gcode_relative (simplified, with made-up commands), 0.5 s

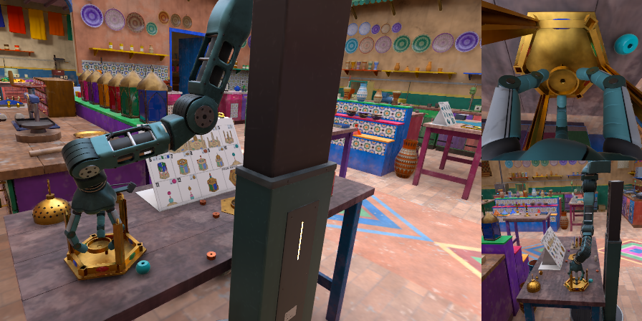R 170 343 54, -1 1 -100, -91 41 1, 51, tips 0 -32 153, 31 18 152, -29 17 153. Base. Camera -510 505 466, 71 -64 -29, -66 -75 6

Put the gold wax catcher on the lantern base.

G91 G1 X3.0 Y-14.7 Z-9.9 A0.1 B-0.5 C0.0 S36.3
